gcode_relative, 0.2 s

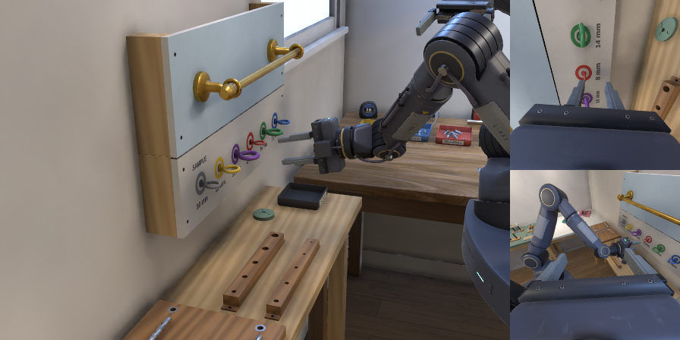R 223 -210 458, 53 77 -35, 82 -58 -2, 110. L 563 -119 218, 94 -26 -21, -18 15 -97, 38. Camera 519 1079 638, 9 -93 -36, -100 -9 -3

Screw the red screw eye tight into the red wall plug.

T2 G91 G1 X-13.2 Y4.0 Z-10.9 A2.2 B7.1 C0.2 S69.8
